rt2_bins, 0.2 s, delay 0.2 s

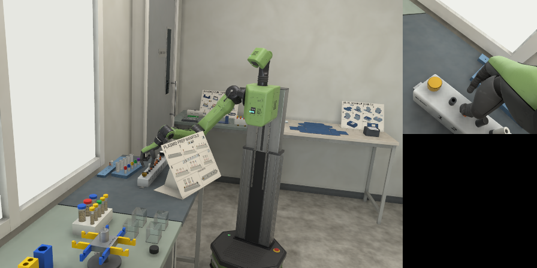R 602 -453 94, 11 6 -99, 49 -87 0, 14, tips 16 26 125, 15 67 126, 7 43 74, -10 40 66. Base. Camera 2179 707 803, -86 -45 -25, -47 88 6

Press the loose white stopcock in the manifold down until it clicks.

0 130 128 136 128 128 128 218 128 128 128 128 128 128 128 128 128 128 128 128 128 128 128
